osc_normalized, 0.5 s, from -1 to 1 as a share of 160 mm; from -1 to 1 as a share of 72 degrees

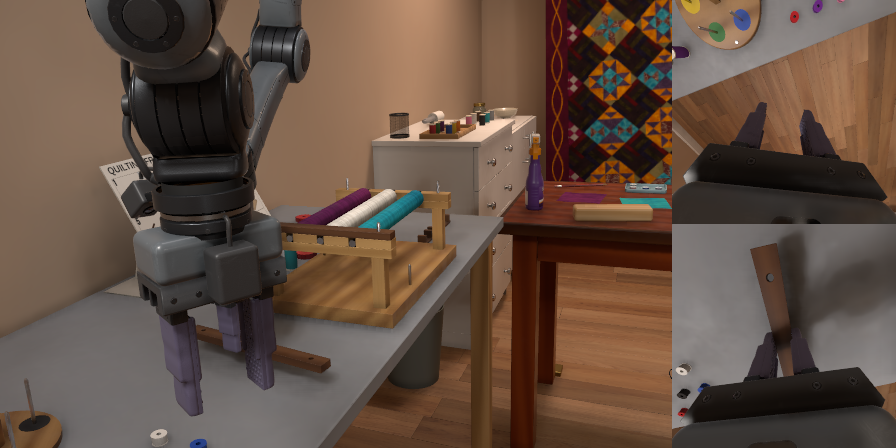R 162 -22 845, 0 -1 -100, -62 -78 0, 23. L 129 448 1023, 0 0 -100, -87 -50 0, 48. Base. Camera 70 905 1262, -7 -96 -26, -99 8 -6

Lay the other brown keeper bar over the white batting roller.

[-0.225, -0.380, 0.581, 0.002, -0.004, 0.020, 1.00, 0.000, 0.000, 0.000, 0.000, 0.000, 0.000, -0.02, 0.000, 0.000, 0.000]
